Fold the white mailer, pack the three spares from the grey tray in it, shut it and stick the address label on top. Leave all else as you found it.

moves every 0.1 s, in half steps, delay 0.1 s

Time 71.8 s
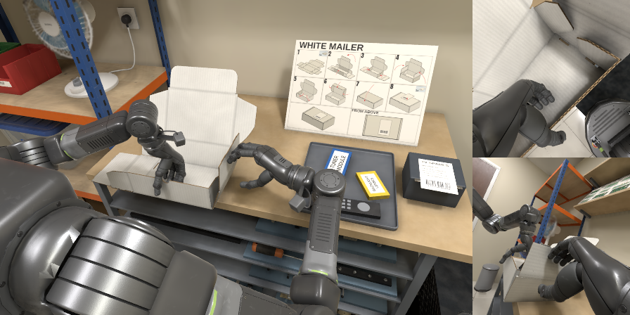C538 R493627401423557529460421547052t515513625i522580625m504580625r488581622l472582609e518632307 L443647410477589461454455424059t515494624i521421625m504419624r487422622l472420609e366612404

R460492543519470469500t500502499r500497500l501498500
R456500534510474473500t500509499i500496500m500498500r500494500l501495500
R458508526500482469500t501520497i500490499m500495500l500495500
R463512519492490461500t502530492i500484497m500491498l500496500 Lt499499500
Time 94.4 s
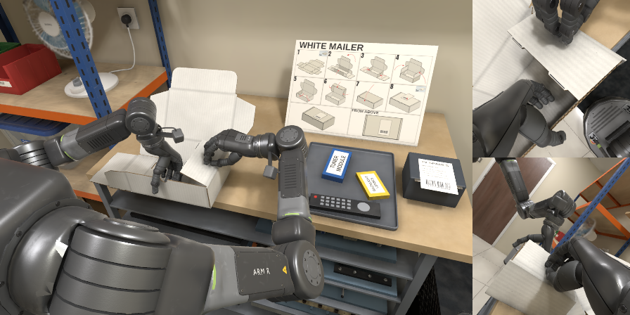C538 R475631414437575519428434521000t515546620i521560626m504559625r488559621l472561610e515626329 L441647411477588458456452424061t515494624i521419625m504417624r488420622l472418609e366614402

R498512500t499478507 L485524485532500484500
Rt499476507m500499500 L482518478542502476500t500500501i499493500m500496501r500496500l500499501
Rt499474506 L480504477542502476500t499500500r500493500l500493500e440516485
Rt499473505m500499499 L486466481532500482500t500501500i499491500m499496501r500492500l501493500e463496500
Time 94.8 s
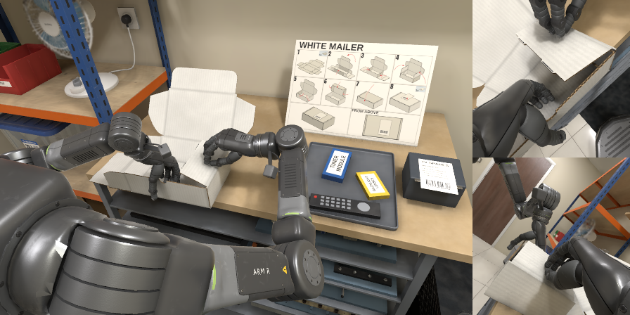C538 R475630414437575519428434521000t515544623i521559626m504560626r488559621l472561610e515626329 L440648409489597480450477416063t515494625i521417625m504414625r488418622l472417609e358617400

Rt500471504m500499499 L492422488521500486500t500498500i500498500m499500500r500498500l501497500
Rt499470504 L491398502510498490500t500496500i500504500m500502500
Rt499470504 L480402518502498492500t500497500i500502500
Rt499469504 L454430543493494486500t500498500i500501500m500501500r500503500l500502500
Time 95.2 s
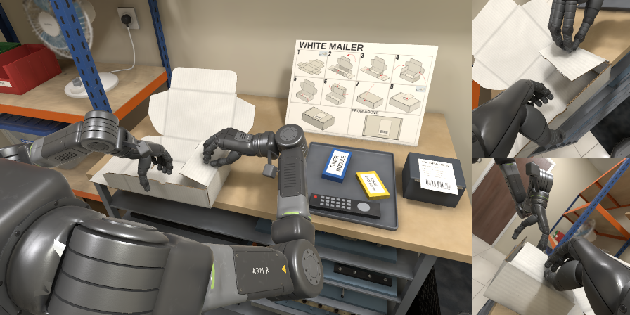C538 R475630414437575519428434521002t516541623i521559626m504559625r488559621l472561610e515626329 L438633408499600494450494414062t515491624i521414625m504414625r488414622l473412609e353615402

Rt499468504 L427464564488490479500t500489499i500505500m500503499r500504500l500504500
L408488577485488474500t500498500i500503500m500502500r500502500l500501500
Rt498467503 L403494582486488470500t500497500i500503500m500502500r500504500l500504500
Rt498467503 L407498581486488470500t501488499i500508500m500506500e379484454
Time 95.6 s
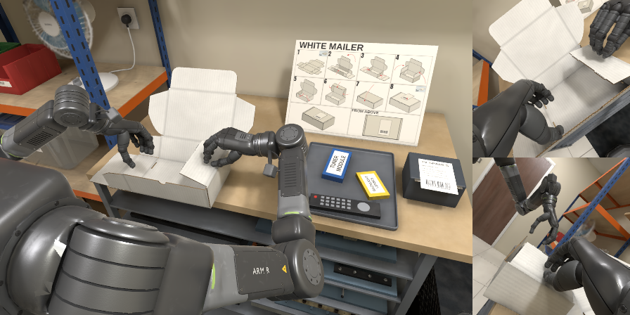C538 R475629414437575519428434521004t516539624i521559626m504559625r488559621l472561610e515626329 L424626420514598486455494411054t515486624i521418625m504416625r488417622l473415610e338611401

Rt498467503 L411500581488486471500t500498500i500505500m500505500r500504500
Rt498467503 L424502588487486473500m500505500r500503500l499502500
L441508596485488474500t499498500i500502500m500501500r500503500l499503500
Rt498467502 L471516606485488476500t499500500i500501500m500502500l500500499
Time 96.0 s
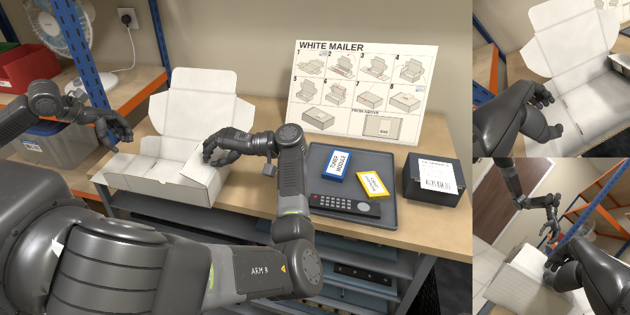C538 R475629414437575519428434521006t515537624i521559626m504559625r488559621l472561610e515626329 L408625437534592480461494408045t515482624i521423625m504422625r488422622l472420610e317608391

L501522611486488479500t500497500i500502500r500503500l500503500
L521526615486488481500t501491498i500506499m500504499
Rt498468503 L526524608487490485500t500501500i501500500m500500501
Rt498469503 L520518570492494490500t500495500i500503500m500502500l500501500
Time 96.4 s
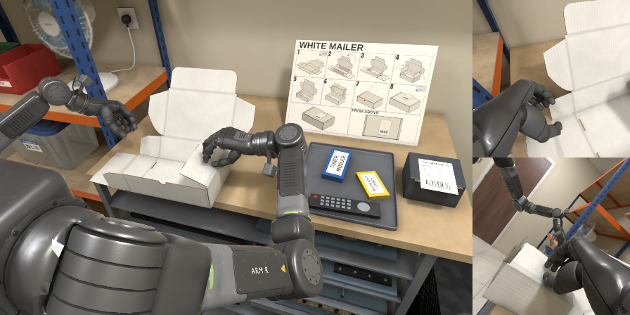C538 R475629414437575519428434521008t516535623i521559626m504559625r488559621l472561610e515626329 L407628458549583473467489406034t515475623i521428625m504425625r488425622l472423610e322610394

Lt500505501i500498500
Rt497469503
hold
Rt497470503
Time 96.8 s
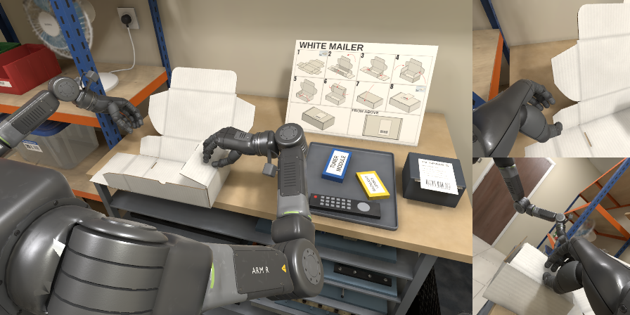C538 R475629414437575519428434521008t516536623i521559626m504559625r488559621l472561610e515626329 L409630464552581472468488406038t515479624i521426625m504426625r488425622l472424610e328611397

Rt497471503
L504502501
Rt497472503 L506502501
L508502502
hold
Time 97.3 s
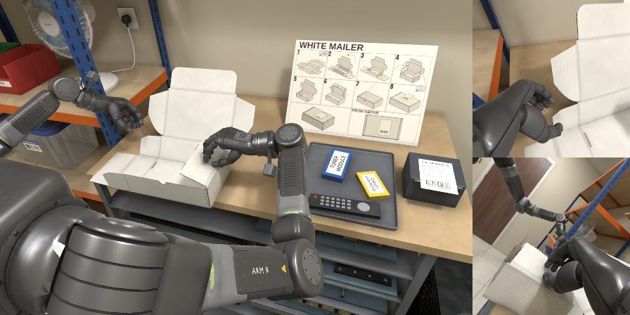C538 R475629414437575519428434521008t516536623i521559626m504559625r488559621l472561610e515626329 L410630464552581472469488406039t515480624i521426625m504426625r488425622l472424610e328611397

Rt497472503
Rt497473503
hold
L504508501
L511524498
Rt497474503 L519540496
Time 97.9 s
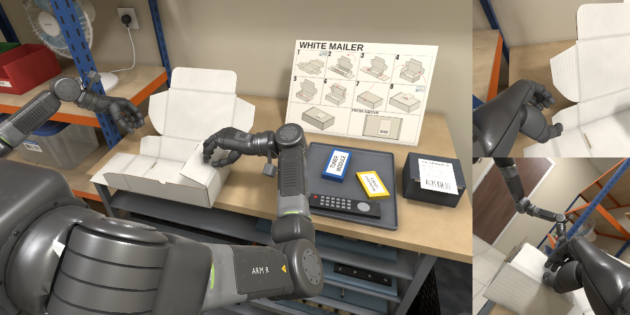C538 R475629414437575519428434521007t516536623i521559626m504559625r488559621l472561610e515626329 L410630465552581473469488406039t515480624i521426625m504426625r488425622l472424610e329611397

L524548495
L525548497
Rt497475503 L524548495
Rt497475504 L521540496
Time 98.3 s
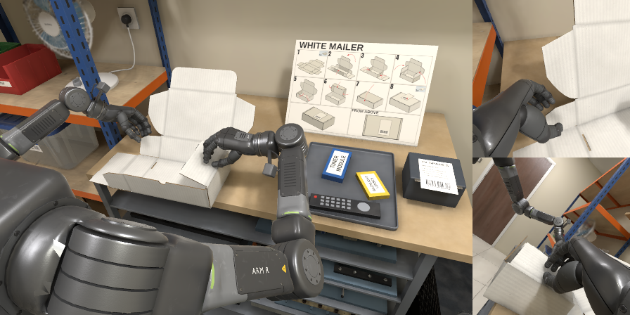C538 R475629414437575519428434521007t516537623i521559626m504559625r488559621l472561610e515626329 L415639464552581472468488406039t515480624i521426625m504426625r488425622l472424610e331614396

hold
L504510501
hold
Rt496474503 Lt500496500i500503500m500504500r500505500l500503500
